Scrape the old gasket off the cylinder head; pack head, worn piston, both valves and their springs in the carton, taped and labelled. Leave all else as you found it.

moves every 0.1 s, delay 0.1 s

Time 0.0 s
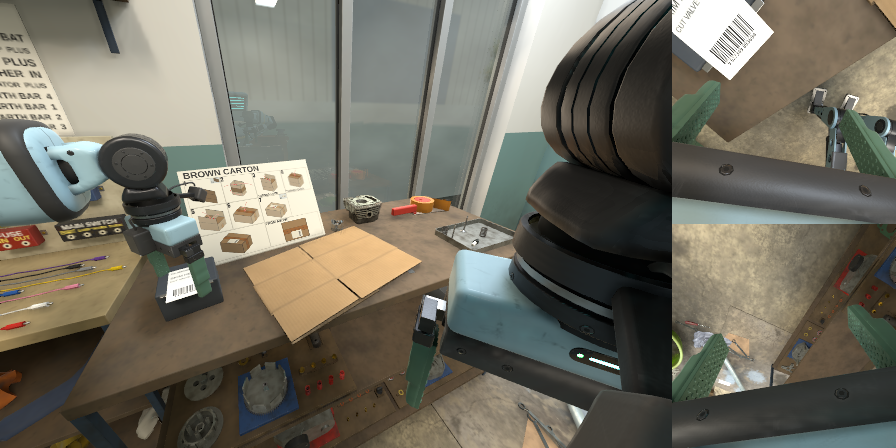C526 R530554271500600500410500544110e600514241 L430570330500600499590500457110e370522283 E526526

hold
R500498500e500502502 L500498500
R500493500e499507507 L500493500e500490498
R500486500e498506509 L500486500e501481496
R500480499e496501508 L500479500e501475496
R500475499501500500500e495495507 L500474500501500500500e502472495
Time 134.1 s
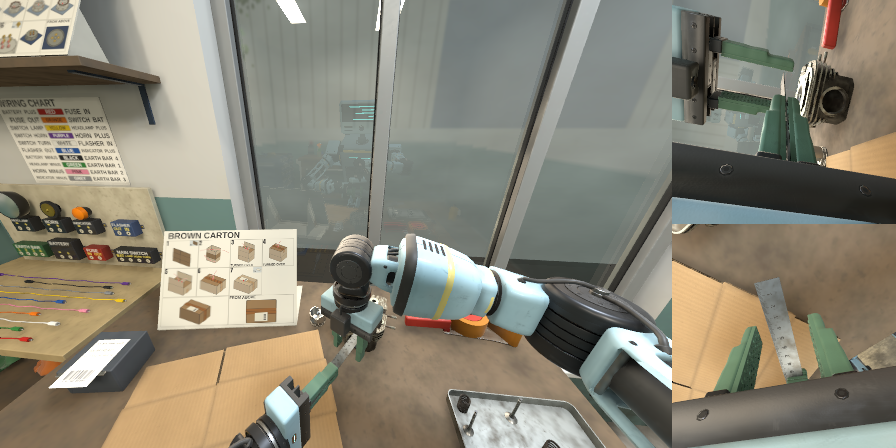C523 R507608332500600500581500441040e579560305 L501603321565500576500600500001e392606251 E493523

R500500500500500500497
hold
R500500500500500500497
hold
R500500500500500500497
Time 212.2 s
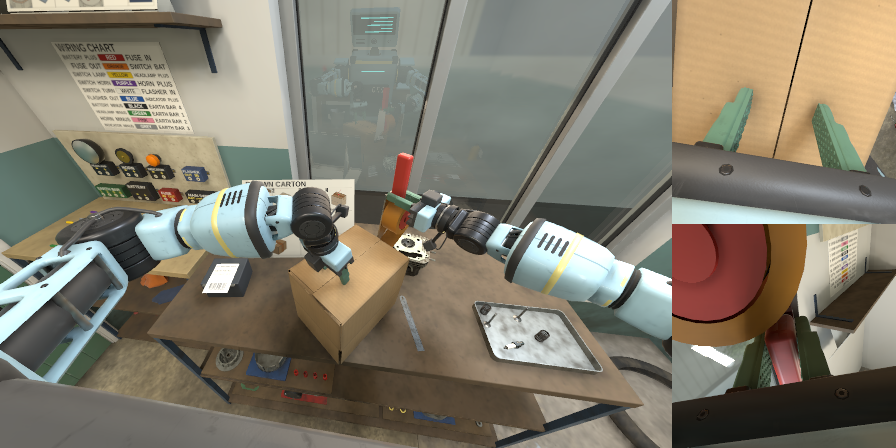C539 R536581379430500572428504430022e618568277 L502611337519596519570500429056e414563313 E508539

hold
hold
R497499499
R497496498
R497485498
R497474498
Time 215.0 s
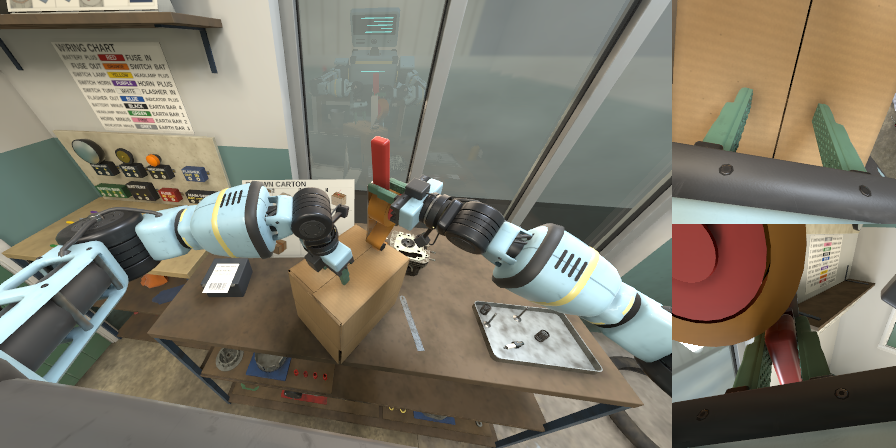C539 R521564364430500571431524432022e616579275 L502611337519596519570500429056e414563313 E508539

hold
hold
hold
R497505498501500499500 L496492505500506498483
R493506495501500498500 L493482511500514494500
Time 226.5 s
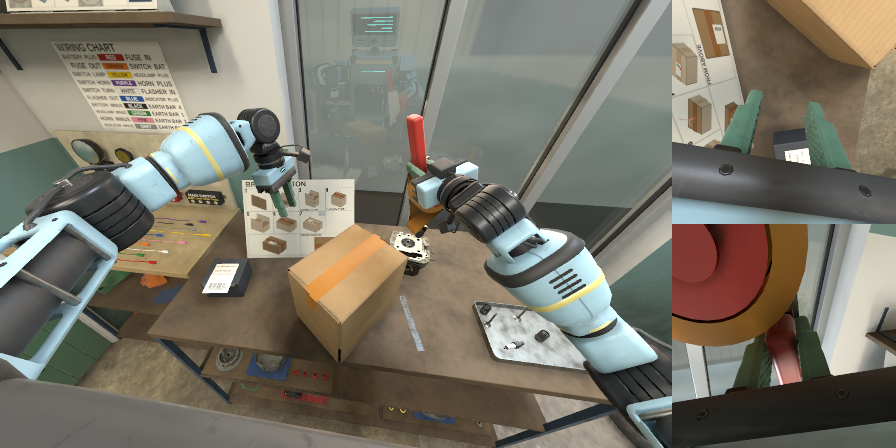C539 R547559375476508597409532475022e607592273 L470589373516599494465500406040e415549314 E508539

R516555481474506500500
R516555480474506500500
R516555480474506499500
R516554479474506499500
R516554478474507500500
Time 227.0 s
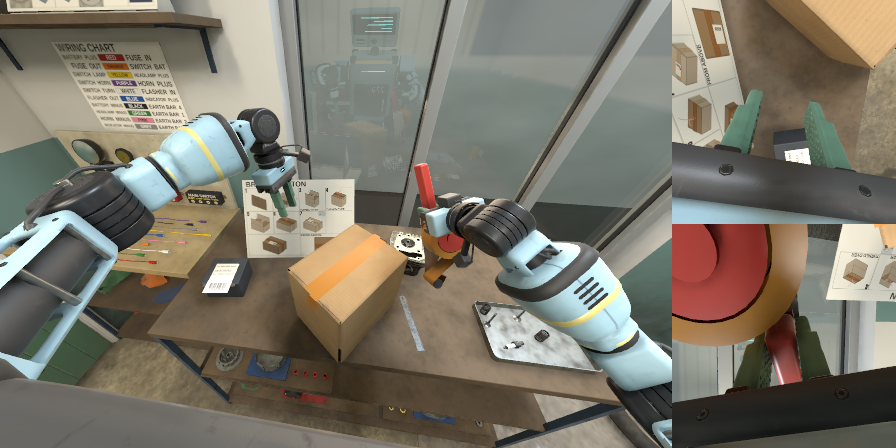C539 R557587365488551585405520475022e612593268 L470589373516599494465500406040e415549315 E508539

R516554477473507500500
R516553477473506500500
R516552477473506500500
R517552476473506500500
R516551476474506500500e496501502
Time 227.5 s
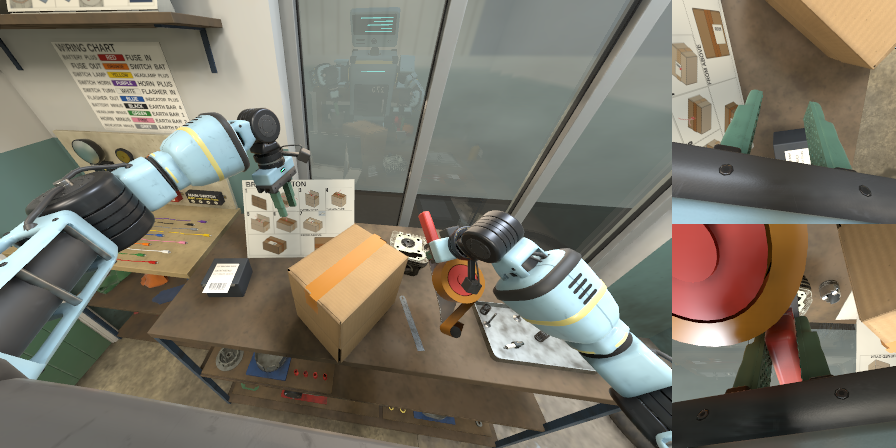C539 R566616353497585552402508480022e612595266 L470589373516599494465500406040e415549315 E508539

R516550476474506499500
R515549476474506499500
R512550479478505500500
R509549485484505500500
R505547492491503500500
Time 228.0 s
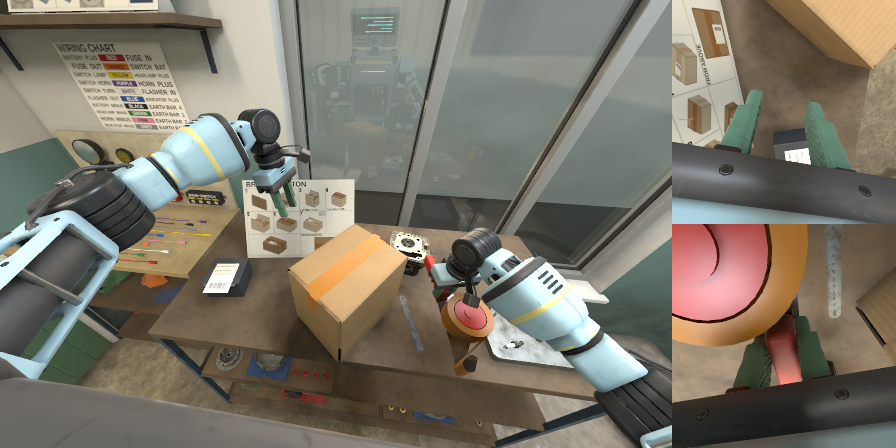C539 R575644341500600509401501489022e609598267 L470590373516599494465500406040e415549315 E508539

R502544496496501499500
R501534498
R501523500499500500524
R500511500
hold
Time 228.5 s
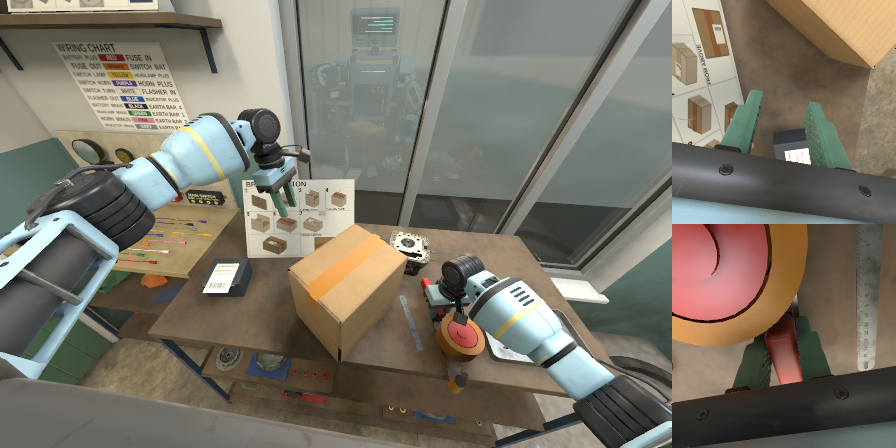C539 R576665339500600501400500492029e603604266 L470589373516599494465500406040e415549315 E508539

hold
R500500500
hold
hold
L500500500
hold
L501500500
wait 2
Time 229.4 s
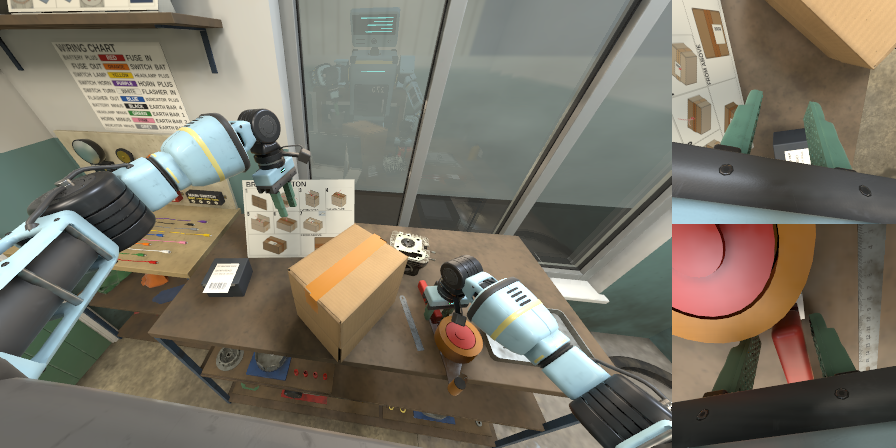C539 R576666339500600500400500492046e603604266 L470590373516599494465500406040e416549315 E508539

hold
R500478500 L513517499501509502530
R499457500 L526534499502519503500
R498449499 L533542500503523504500
R493452497500498501524 L531541500503522504500
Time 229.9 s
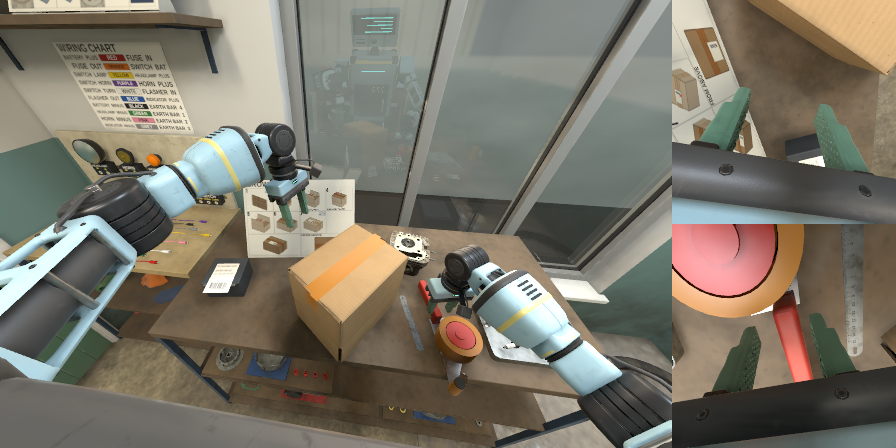C539 R576654339500600501400500492046e605602267 L478599373512599493449500414067e421552316 E508539

R481457493504491502500e511490501 L527542498502518503500
R470463489508484504500 L522544496501513501500e521517501
R464468485510480505500 L516547493500507500500e513520498
R460469484511480505500 L512544491499502499500e508522497
R459470484511480505500 L506528494e503515497
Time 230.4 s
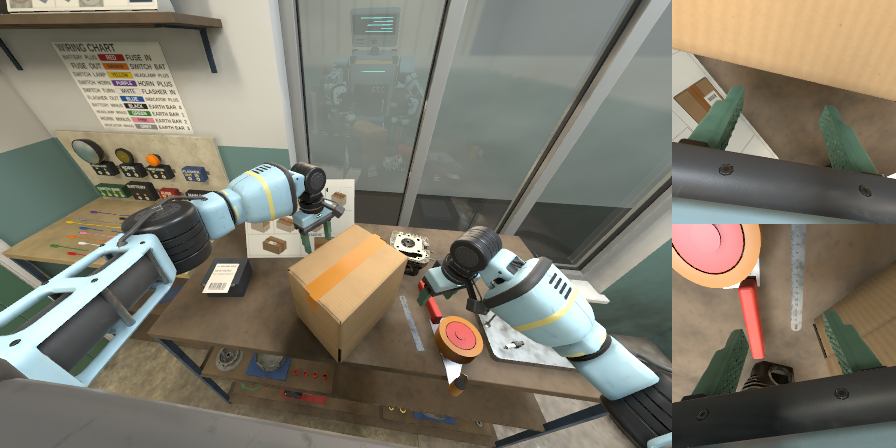C539 R562633333493599513405497468070e610598266 L490623371507599492429499430070e434562317 E508539

R459471484510480505500 Le500505499
R460470484510480505500
R461473484510481505500 L500500500
R465486488509484505500
R471503494507488504500
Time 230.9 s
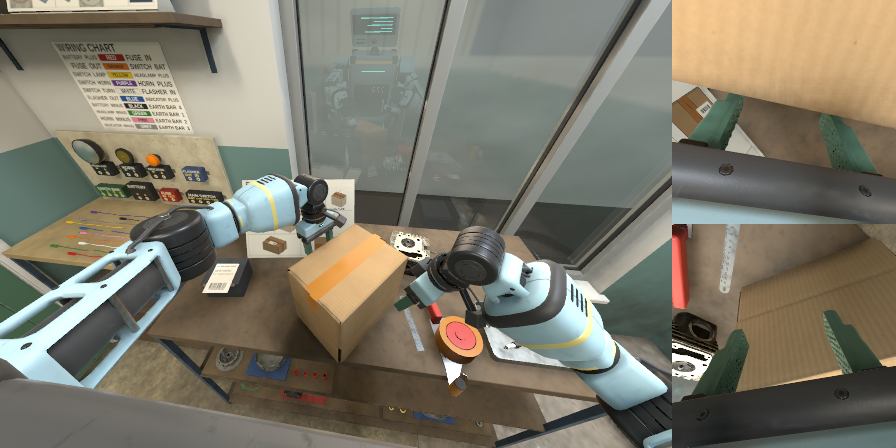C539 R541618324477594526423499436070e610598267 L491627370508599491429500429070e435566316 E508539

R480524502505494503500
R488537508503498502500
R494528506
R498510502501500501500
hold
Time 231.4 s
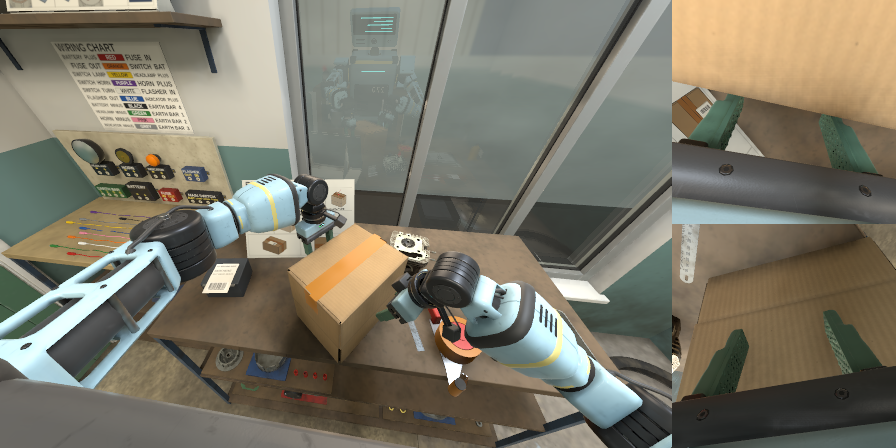C539 R533629325471591530429500429070e606604263 L491627369508599491429500429070e435566316 E508539

hold
hold
hold
R494500506502501502500 L507500494498500497500
R489500512504500505500 L511500488496499494500
R493502512507493508500 L502503484492494490500
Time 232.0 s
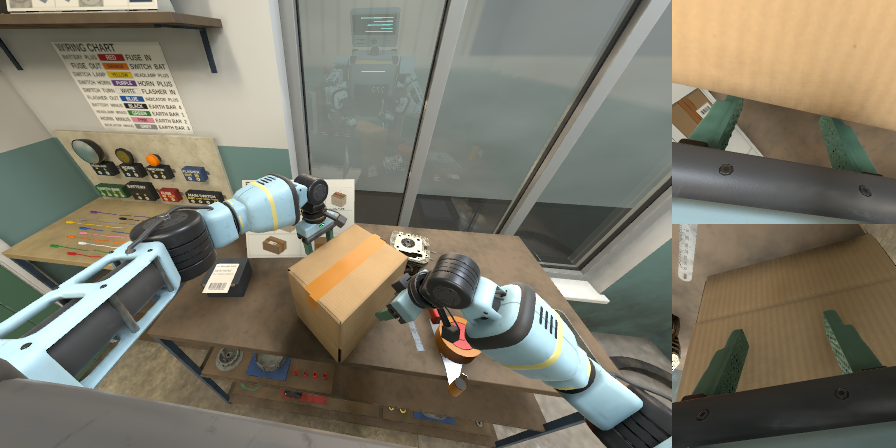C539 R532629326469590532429500430070e606604263 L492627369510599490429500429070e435566316 E508539

R499504508509487510500 L492505481489488486500
R502505506510485512500 L488507478487484484500
R501504506510484513500 L489505477487483482500
R500504507509483513500 L490505477489484481500
R499504507508484513500 L491505478490484481500
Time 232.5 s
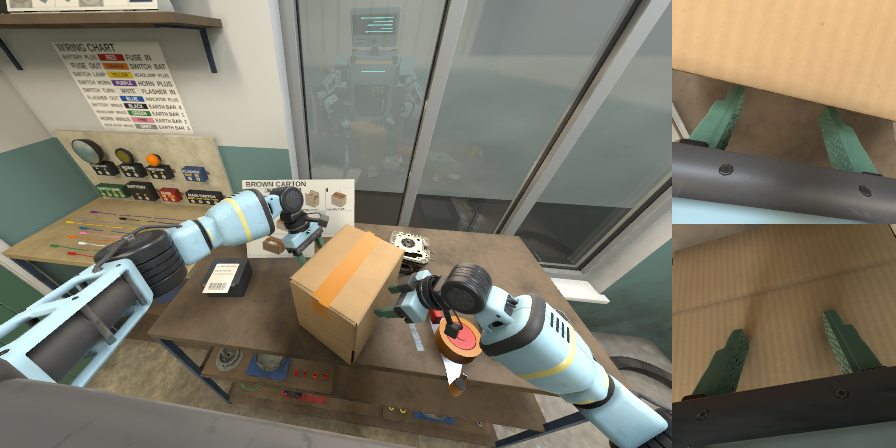C539 R531632331446577534446499416070e611606256 L488630359538590477446501416070e418575311 E508539

R498505507507484514500 L492505478491484480500e457520473
R497505507506485515500 L492505478492484480500
R496505507505485516500 L493505478493484480500
R496504506505486516500 L494505480495485479500
R497503505504489516500 L495504484496488477500
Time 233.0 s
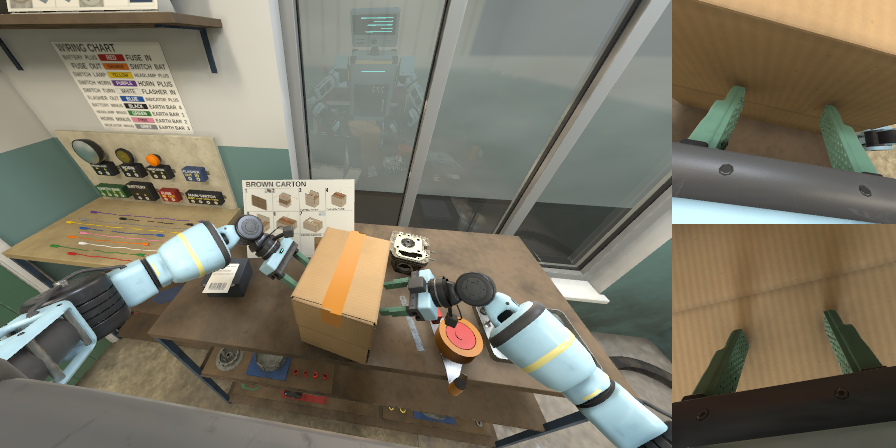C539 R530634334419555521474499403070e610607254 L483633347573565480474501404070e395586296 E508539

R499502503504492517500 L494503489496491477500
R502502501503495518500 L493503494496495476500
R505502500503499518500 L493502498497499476500
R504501500502500511500 L496502500498500484500
R502500500500500504500
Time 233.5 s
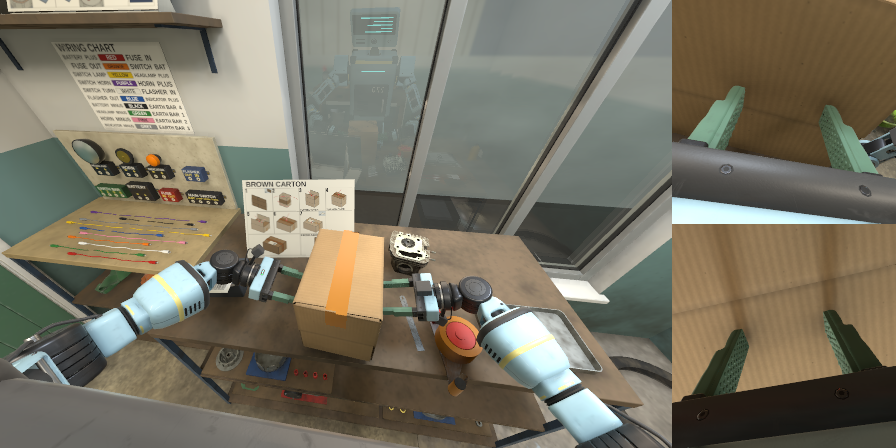C539 R531635336404524513487500401070e601614254 L480634342596526487487500401070e391600282 E508539

hold
hold
hold
hold
R500500499
hold
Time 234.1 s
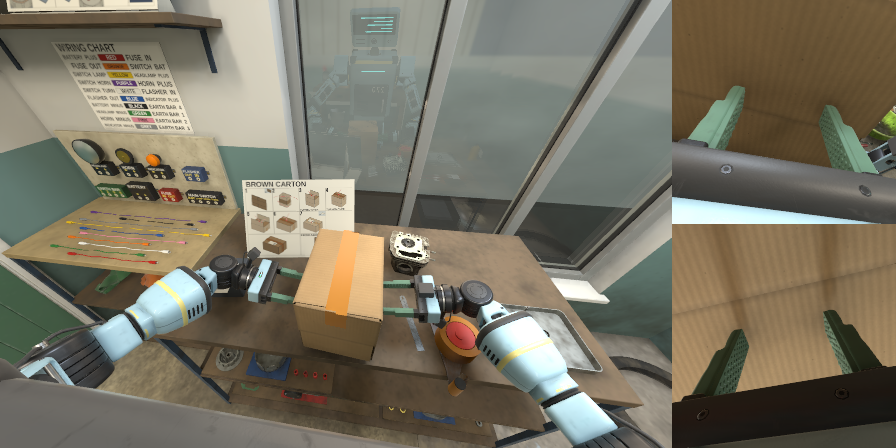C539 R531635336403520513487500401070e600615254 L480634342597521487487500401070e393601281 E508539

hold
hold
R499500512 L504500512
R497500523 L509500522
R492500519 L513500516e515498514
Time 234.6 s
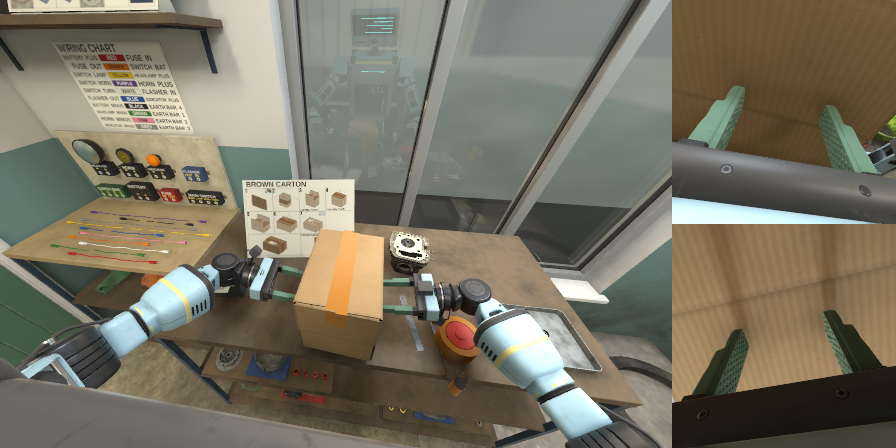C539 R531635339403520513487500401070e599614255 L481634346597521487487500401070e394602283 E508539

R489501508 L512501505e507498506
R491500500 L507500499
hold
hold
L508500500
